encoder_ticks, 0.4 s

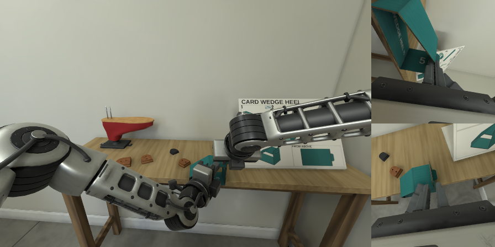R joints 128 39 -124 117 68 -68 -88, 516 -186 110, 66 -15 -74, -19 -98 3, 15. L joints 101 -1 -128 94 -18 -58 -134, 537 -155 76, 78 -63 -1, 0 -2 100, 1. Torso joints 237. Base. Camera 133 -10 373, 94 -10 -33, -10 -99 0
3501,2495,641,3380,2819,1269,1043,15,3196,2039,589,3118,1847,1383,520,1,237,0,0,2048

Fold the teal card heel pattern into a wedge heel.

3601,2590,644,3479,2879,1223,1002,40,3182,2026,591,3038,1832,1441,540,0,236,0,0,2048
